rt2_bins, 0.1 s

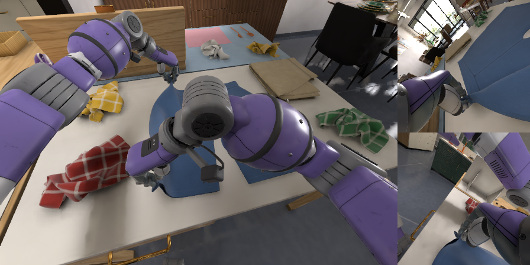R 293 125 905, -1 3 -100, -26 96 3, 0, tips 11 47 121, 21 54 125, 2 58 126, -13 50 121. L 707 206 883, 13 10 -99, -47 88 3, 0, tips 19 -44 122, 21 -60 126, 4 -56 125, -12 -51 122. Base. Head 8 52. Camera 178 11 1243, 61 9 -79, 14 -99 0

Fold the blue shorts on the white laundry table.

0 129 123 133 130 129 129 255 128 128 128 128 128 128 128 128 128 128 128 128 128 127 128 129 127 127 255 128 128 128 128 128 128 128 128 128 128 128 128 128 128 128 128 128
